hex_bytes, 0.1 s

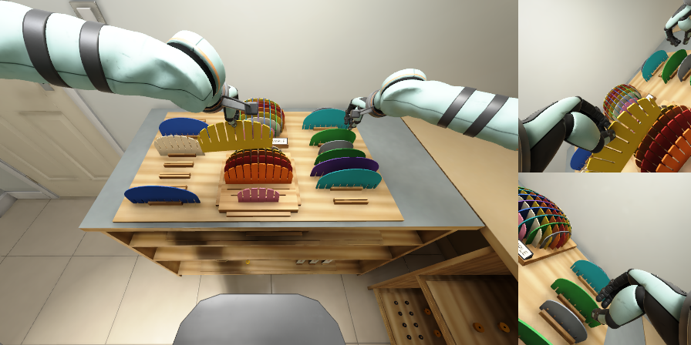R 281 366 486, 0 99 12, -1 -12 99, 10, tips 12 27 104, 18 50 105, 3 50 106. L -60 271 365, 5 99 14, -9 14 -99, 0, tips 15 -36 102, 17 -46 102, 5 -44 100. Base. Head 0 45. Camera 1369, 0 78 62, 100 0 0

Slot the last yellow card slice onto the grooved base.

7E17F785D80E80F816DFB8008008008008008008008008008B386F7F2800800800FFF800800800800800800800800800800800800800800
